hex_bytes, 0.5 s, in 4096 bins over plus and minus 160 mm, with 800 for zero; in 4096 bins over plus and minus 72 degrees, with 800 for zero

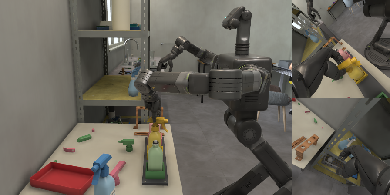R 122 261 1549, -1 100 0, -100 -1 3, 31, tips 15 24 124, 24 69 126, 6 70 125, -10 40 66, -21 39 59. L 42 368 1013, 2 100 7, -25 7 -97, 18, tips 15 -29 124, 23 -63 126, 5 -63 125, -10 -43 56, -22 -42 51. Base. Camera 564, 0 26 97, 100 0 0

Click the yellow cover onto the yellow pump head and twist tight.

7FF804802800800800AE28008008008008008008008008008008008008008008008057FB80380586CD5EF6C800800800800800800800800800800800800800800800800800800
